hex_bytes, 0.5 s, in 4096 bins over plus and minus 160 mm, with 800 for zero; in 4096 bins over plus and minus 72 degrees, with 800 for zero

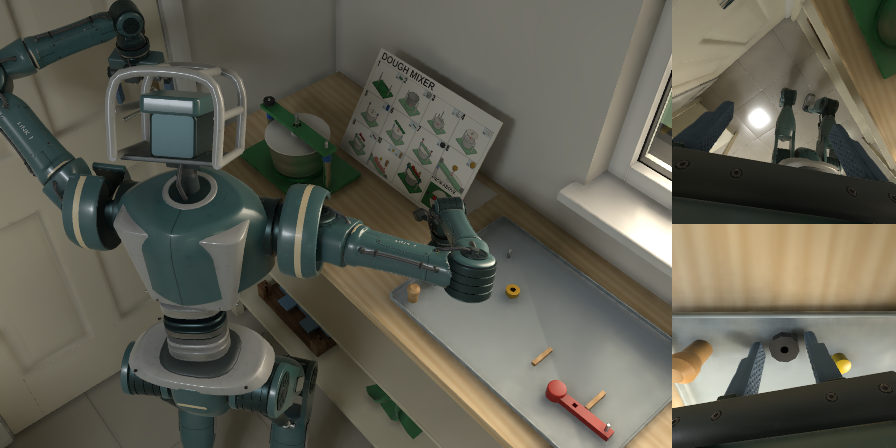R 238 1363 1130, 1 100 0, 61 -1 79, 46. L -436 1026 1360, 0 100 0, 98 0 -17, 110. Base. Camera 2203, -1 73 69, 100 1 0

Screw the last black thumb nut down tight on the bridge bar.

800800800800800800FFA800800800800800800000800800800
